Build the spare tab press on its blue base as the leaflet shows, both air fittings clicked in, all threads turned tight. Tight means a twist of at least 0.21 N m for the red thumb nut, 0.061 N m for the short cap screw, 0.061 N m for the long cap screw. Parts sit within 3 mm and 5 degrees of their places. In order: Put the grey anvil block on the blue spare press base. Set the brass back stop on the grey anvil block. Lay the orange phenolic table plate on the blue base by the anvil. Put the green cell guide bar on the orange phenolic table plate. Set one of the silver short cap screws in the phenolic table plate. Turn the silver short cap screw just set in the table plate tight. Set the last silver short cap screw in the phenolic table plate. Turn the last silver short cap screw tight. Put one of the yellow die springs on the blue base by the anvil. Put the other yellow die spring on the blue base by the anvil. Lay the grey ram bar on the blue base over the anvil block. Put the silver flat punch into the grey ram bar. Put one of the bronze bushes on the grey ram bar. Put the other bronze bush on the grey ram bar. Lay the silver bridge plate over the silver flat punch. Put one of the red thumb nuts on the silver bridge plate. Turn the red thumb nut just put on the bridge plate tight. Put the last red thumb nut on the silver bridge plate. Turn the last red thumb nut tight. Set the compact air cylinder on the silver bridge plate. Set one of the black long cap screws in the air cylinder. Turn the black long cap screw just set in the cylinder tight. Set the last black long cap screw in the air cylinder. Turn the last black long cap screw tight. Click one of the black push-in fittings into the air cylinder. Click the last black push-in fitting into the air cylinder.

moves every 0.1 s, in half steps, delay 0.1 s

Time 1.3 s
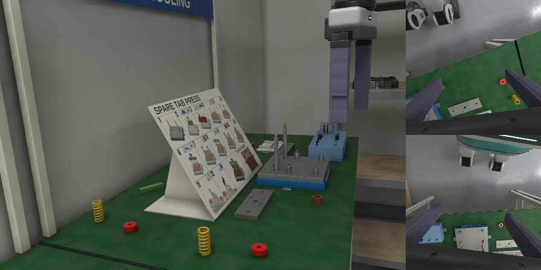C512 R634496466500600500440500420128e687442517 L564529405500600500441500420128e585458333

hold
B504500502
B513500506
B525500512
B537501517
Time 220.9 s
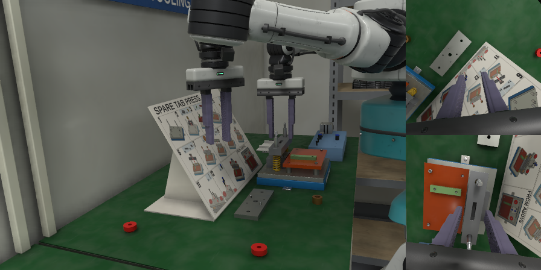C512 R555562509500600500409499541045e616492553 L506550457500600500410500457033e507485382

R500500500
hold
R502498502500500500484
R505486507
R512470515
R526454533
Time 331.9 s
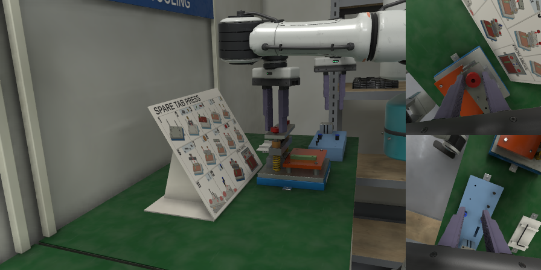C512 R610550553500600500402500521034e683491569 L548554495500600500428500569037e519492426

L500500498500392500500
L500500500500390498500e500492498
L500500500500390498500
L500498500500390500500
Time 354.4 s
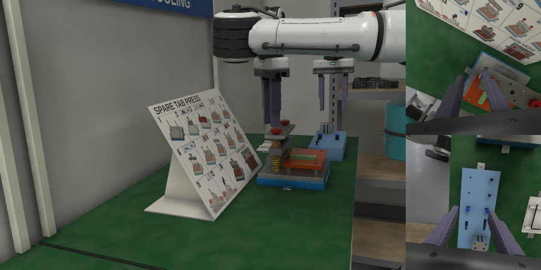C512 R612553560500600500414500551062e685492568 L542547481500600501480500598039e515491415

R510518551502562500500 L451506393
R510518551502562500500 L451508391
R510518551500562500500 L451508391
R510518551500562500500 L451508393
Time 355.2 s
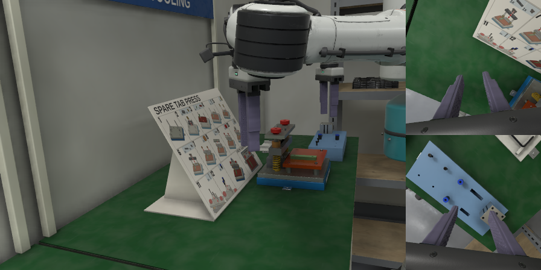C512 R616561582500600500491500600062e689495567 L522550437500600501480499598039e521495364

R510518549500560500500 L489502479
R509516545500554500500e498498498
R506512534502540500500e496496500 L500500500
R505508522502526500500e500498500 L500500500
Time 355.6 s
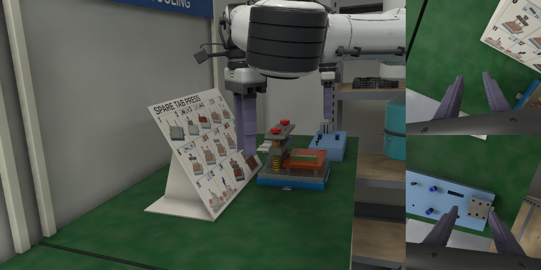C512 R618565592500600499533501594062e689496567 L520550433500600500480500598039e524495358

R501504510502512502500
hold
R500500500500500500500
hold
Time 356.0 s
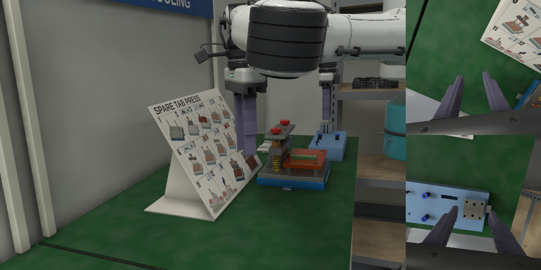C512 R618565594500600500541500591062e689496567 L520550433500600500480500598039e524495358

hold
R500512500
R500526500
R500540500
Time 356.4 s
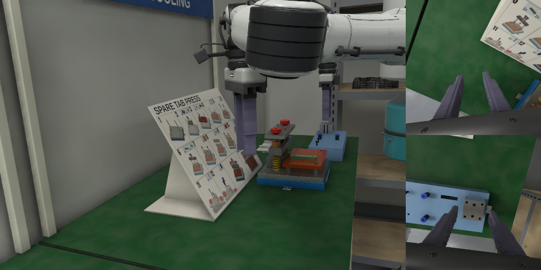C512 R619567594500600500541500591062e689496568 L520550432500600500480500598039e524495359

R500544500
R500536500
R500524500502500500500
R500512500
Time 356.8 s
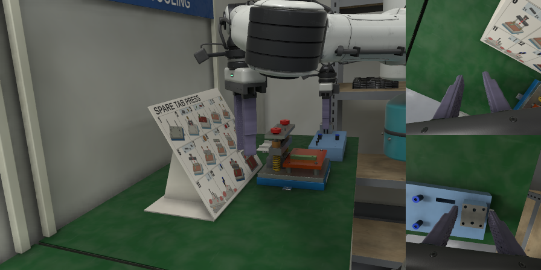C512 R619575594500600500541500591062e688498568 L520550433500600500480500598039e524495359

hold
hold
R500500500500500500460
R500500500500500500460
R500500500500500500460
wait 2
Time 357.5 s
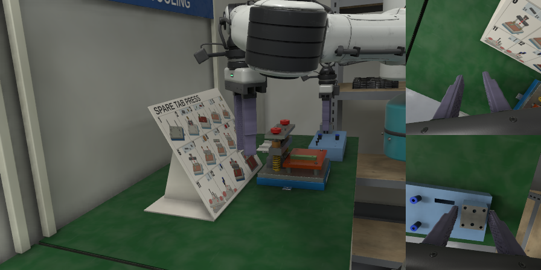C512 R619576594500600501541499591062e688498568 L520550433500600500480500598039e524495359

R500500500500498500460
R500498500500498500490
R500488500500500500490
R498472498500502500490
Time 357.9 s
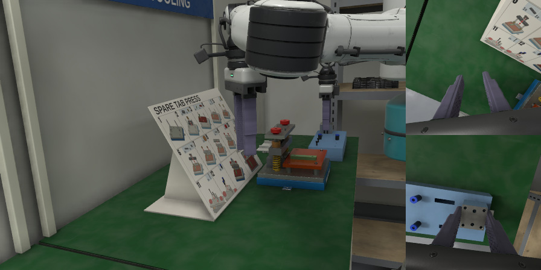C512 R619576594500600501540499592045e688498568 L520550433500600500480500598039e524495359

R498450496
R495434493
R481434476
R465440456
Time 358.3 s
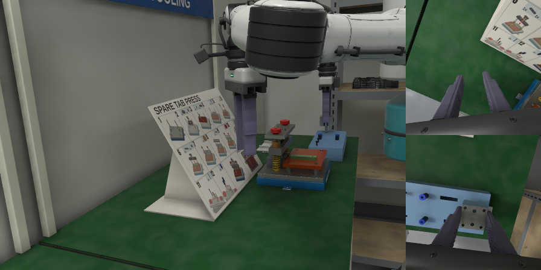C512 R618567594500600501541499591045e689496568 L520550433500600500480500598039e524495359

R448450432e465484510
R435458415e455478511
R430462406498498500500
R430462406
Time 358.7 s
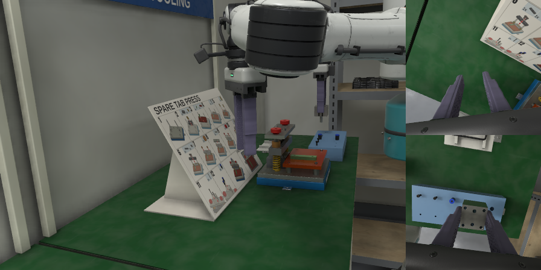C512 R607556580500600501541499591045e682493570 L520550433500600500480500598039e524495359

R428462406
R428464406
R430464406
R430462406
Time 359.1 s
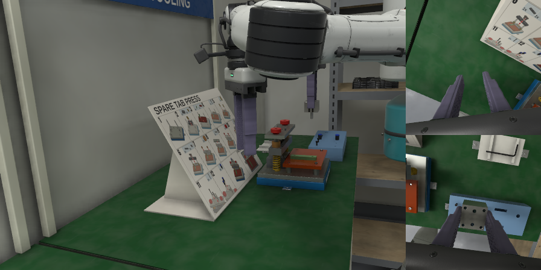C512 R592548559501600500540499591045e665489571 L520550433500600500480500598039e524495359

R430462406e406468485
R428464406e405464477
R428468406
R428474406
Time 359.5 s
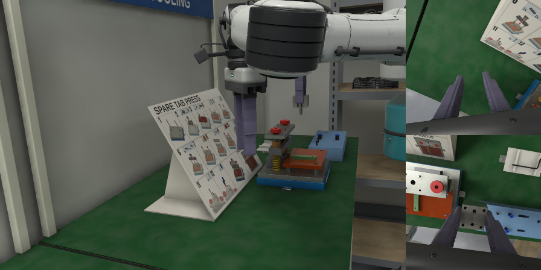C512 R577540538501600500540499591045e644482568 L520550433500600500480500598039e524495359

R428488406
R431502408
R442518422
R459530442
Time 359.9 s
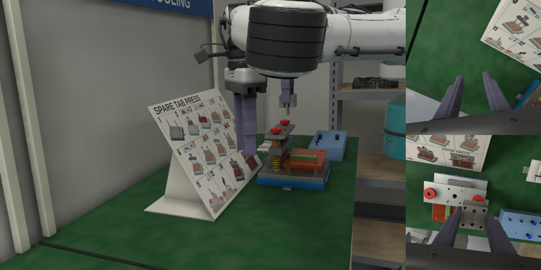C512 R561537517501600500540499591045e623478558 L520550433500600500480500598039e524495359

R476530469
R491520489
R498510498
R500502500
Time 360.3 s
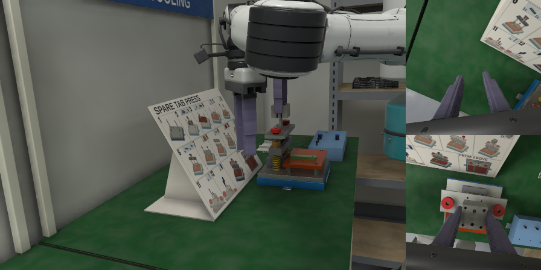C512 R555543509500600500540500591045e615481553 L520550433500600500480500598039e524495359

hold
hold
R500500502
R498502502500502502500
R498506502
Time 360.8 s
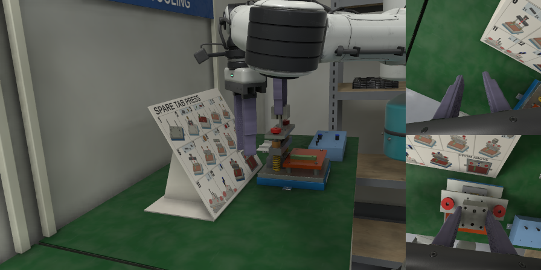C512 R555543509500600500540500592045e615481554 L520550433500600500480500598039e524495359

R500508500
R500508500
R500510500
R500510500
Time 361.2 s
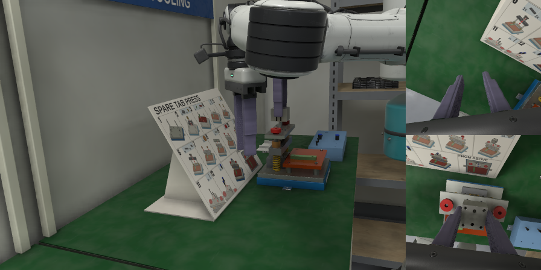C512 R555545509499600500541500591045e616482554 L520550433500600500480500598039e524495359

R500510500
R500508500
R500508500
R500510500
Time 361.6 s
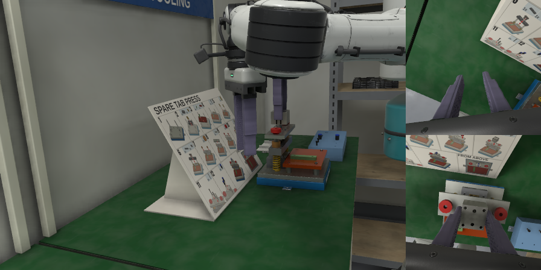C512 R555547509499600500541500591045e616483554 L520550433500600500480500598039e524495359

R500510500
R500508500
R500508500
R500508500
